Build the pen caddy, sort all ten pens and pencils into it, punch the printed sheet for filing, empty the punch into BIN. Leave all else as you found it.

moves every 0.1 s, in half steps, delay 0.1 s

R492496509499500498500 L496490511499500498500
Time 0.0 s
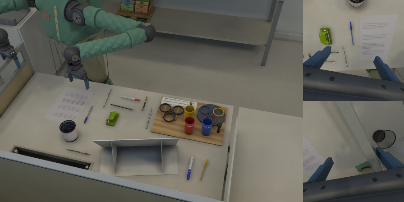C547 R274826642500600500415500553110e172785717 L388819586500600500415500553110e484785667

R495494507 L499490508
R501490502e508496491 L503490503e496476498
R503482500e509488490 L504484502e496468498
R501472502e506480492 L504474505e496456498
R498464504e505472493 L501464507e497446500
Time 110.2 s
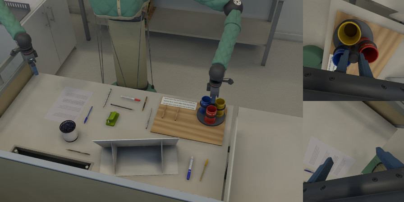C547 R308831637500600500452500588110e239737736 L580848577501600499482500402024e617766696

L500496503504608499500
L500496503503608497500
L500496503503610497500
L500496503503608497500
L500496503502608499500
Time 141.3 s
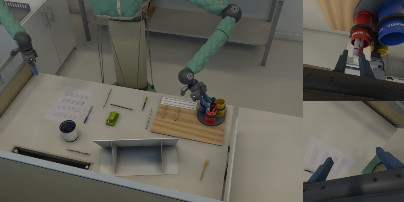C547 R308831637500600500452500588110e239737736 L571842564561573469540505591029e611766678

L471502425468470542500
L483518410469466547500e467546470
L489524408468462550500
L493526407470460551500
L494530409472460551500
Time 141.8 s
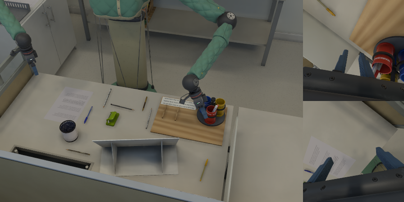C547 R307831636500600500452500588110e239737736 L565845541538584462500541591029e605775673

L494532409477460553500
L495532413481460552500
L496534410485456554500
L497538412488456554500
L497538412491458555500
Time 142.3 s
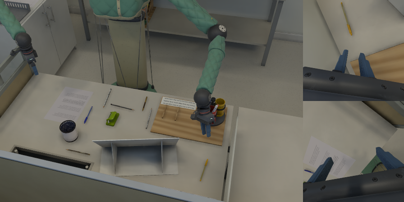C547 R307831637500600500452500588110e239737736 L564855516510590457444541572029e591790664

L498538413493458555500
L499540418498458554500
L499542436503462547500
L496538451502468540500
L498522476501482523500
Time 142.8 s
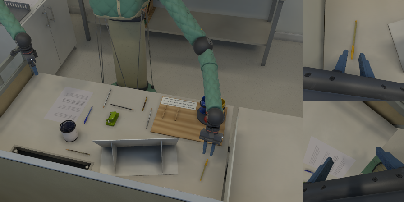C547 R307831636500600500452500588110e239737736 L563867494483588455410505542029e569800647

hold
hold
hold
L501522504500500497500
L499546506
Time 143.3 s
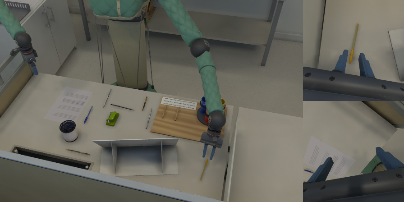C547 R307831637500600500452500588110e239737737 L563869492480586454408499538029e564801643

L498550504
L500538503499498498500
L501526504
L501514504500500500471
L501504504
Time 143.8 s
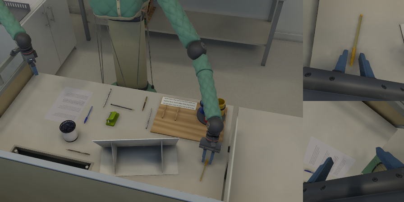C547 R307831636500600500452500588110e239737737 L563881493482587454407501537029e559803642

hold
hold
hold
hold
L501474507498504494500
L503448516495510488500
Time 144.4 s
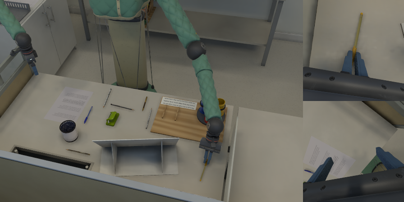C547 R307831637500600500452500588110e239737737 L563881493482587454407500538008e558803641

L510434541492522475500
L514430567488536461500
L515428584489544452500e599472579
L514428589492546450500
L514430592495546447500
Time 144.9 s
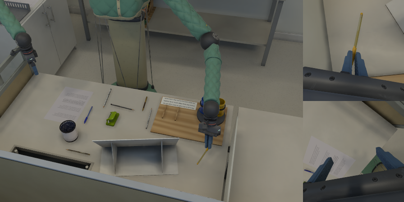C547 R308831637500600500452500588110e239737737 L566863508497586449428533561008e580800659

L515432594497546446500
L514434592501544448500
L515432597504544445500
L515436597507542445500
L516434598508542444500
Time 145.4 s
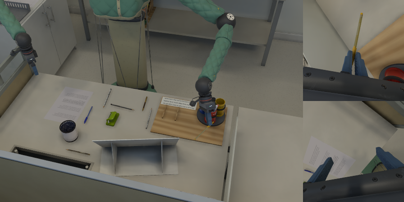C547 R307831637500600500452500588110e239737736 L569847531517582445477557579008e605780678

L518432600511542441500
L516436598515540443500
L516438601517538442500
L515440599520536442500
L516442604522536442500
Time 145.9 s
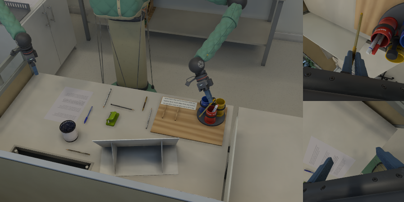C547 R308831637500600500452500588110e239737736 L574828560539572443543540581008e619752690

L515448599525532446500
L510466588523526452500
L506486567518520462500
L505496537511510478500
hold
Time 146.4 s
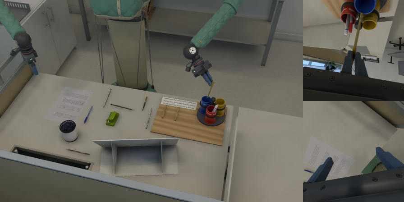C547 R307831637500600500452500588110e239737736 L576820583554563444571501570008e624732697

hold
hold
hold
hold
L496526508498500501508
L493560511
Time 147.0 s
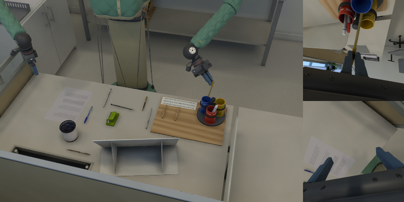C547 R308831637500600500452500588110e239737736 L576820583555563445571499570008e624731697

L491578510
L491578510
L491574510
L492562509
L495544509
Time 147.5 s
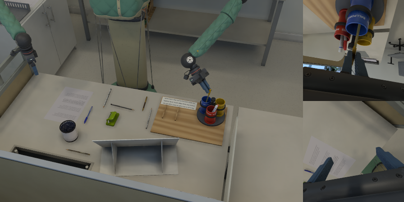C547 R308831636500600500452500588110e239737736 L574840585555563445571500570009e622745695

L496530508
L497514505
L497502503500502500513
hold
hold
